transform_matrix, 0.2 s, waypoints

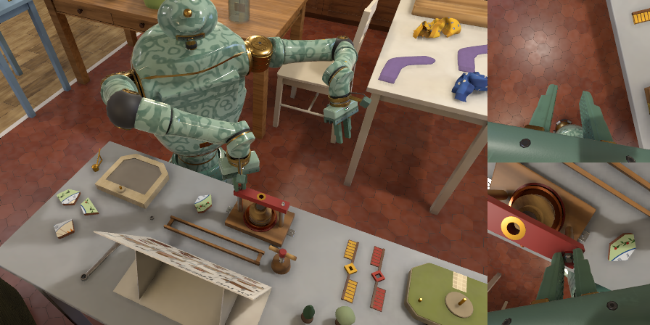R 471 -7 150, 0 0 -100, -15 -99 0, 13. L 473 373 202, 34 8 -94, 21 -98 0, 30. Base. Camera 1106 -294 1008, -61 29 -73, 44 90 -1
right matrix: 0.989 -0.149 0.004 0.471 -0.149 -0.989 0.004 -0.007 0.003 -0.004 -1.000 0.150; gripper: 0.013
left matrix: 0.916 0.215 0.338 0.473 0.201 -0.977 0.076 0.373 0.347 -0.001 -0.938 0.202; gripper: 0.030
base: 0.000 0.000 0.000

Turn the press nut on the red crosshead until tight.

right matrix: 0.985 -0.174 0.003 0.472 -0.174 -0.985 0.001 -0.007 0.003 -0.002 -1.000 0.149; gripper: 0.008
left matrix: 0.916 0.215 0.338 0.473 0.201 -0.977 0.076 0.373 0.346 -0.001 -0.938 0.202
